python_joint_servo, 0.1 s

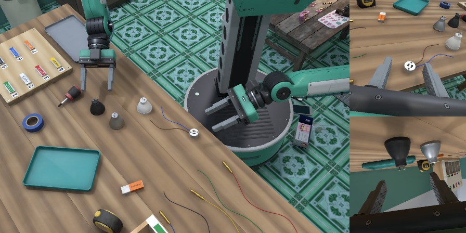R joints 45 121 -101 125 -78 -32 -16, 341 -611 81, 91 -8 -41, 9 100 0, 74. L joints 66 10 -90 97 -133 25 21, 503 -261 79, 17 -90 -41, -98 -18 -1, 54. Torso joints 561. Camera 1071 -414 887, -59 4 -81, 9 100 -2
right.servo_j([0.780, 2.104, -1.765, 2.185, -1.358, -0.557, -0.281])
right.gripper.move(0.074)
left.servo_j([1.159, 0.166, -1.574, 1.697, -2.324, 0.429, 0.365])
left.gripper.move(0.054)
torso.move(0.561)

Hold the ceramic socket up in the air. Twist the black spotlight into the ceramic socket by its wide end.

right.servo_j([0.780, 2.089, -1.767, 2.171, -1.356, -0.560, -0.281])
left.servo_j([1.145, 0.155, -1.570, 1.691, -2.339, 0.437, 0.368])
